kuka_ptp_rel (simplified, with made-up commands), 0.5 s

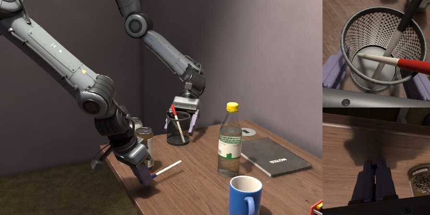R joints 33 52 -79 74 -27 -2 33, 435 -318 760, 25 34 -91, -88 46 -7, 8. L joints 18 -3 7 39 -67 -41 135, 422 12 772, -3 -77 -64, -100 4 0, 79. Torso joints 727. Base. Camera 788 -1109 1269, -34 88 -33, 93 36 0

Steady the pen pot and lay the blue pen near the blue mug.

R: PTP_REL {A1 -1.92, A2 -2.30, A3 3.56, A4 -0.96, A5 -3.25, A6 -7.66, A7 14.15}
R: GRIP(5.1)
L: GRIP(74.3)
